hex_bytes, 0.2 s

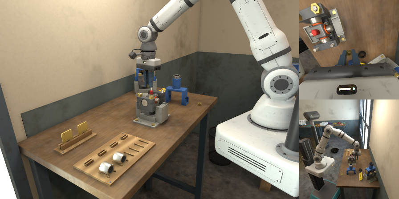R -9 278 928, 0 100 0, -73 0 68, 16. Base. Camera 407, -1 36 93, 100 2 0

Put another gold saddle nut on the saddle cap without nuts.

86177177F81B7F9320FFB800800800
